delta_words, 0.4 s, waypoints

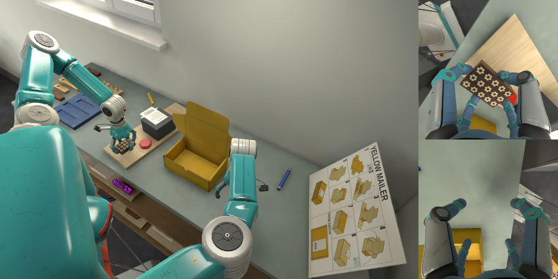R 110 747 473, 0 100 0, -98 0 -18, 99, tips 0 -56 123, 57 0 124, 0 56 123, -56 0 123. L -332 822 749, 1 100 1, -79 0 62, 44, tips 0 30 122, 43 0 123, 0 -27 123, -39 0 123. Base. Camera 1699, 2 72 70, 100 -3 0

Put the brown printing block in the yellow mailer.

R right 0 open 1t500500500i500500500m500500500r500500500 L right 58 up 61 away 57 cw 18 close 15t500484494i475498494m500527487r525498493 B500500500
